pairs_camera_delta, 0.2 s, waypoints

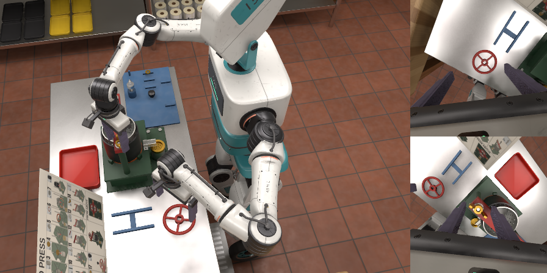R -290 19 1368, -1 58 82, -74 -56 38, 63. L -94 220 1316, -1 57 82, -77 -53 36, 128. Base. Camera 1409, 1 -57 -82

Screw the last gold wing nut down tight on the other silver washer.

R: position x=+0 y=+0 z=+0 rotation rx=+0.4 ry=-15.5 rz=-22.1 | L: position x=+0 y=+0 z=+0 rotation rx=+0.1 ry=+0.0 rz=+0.0
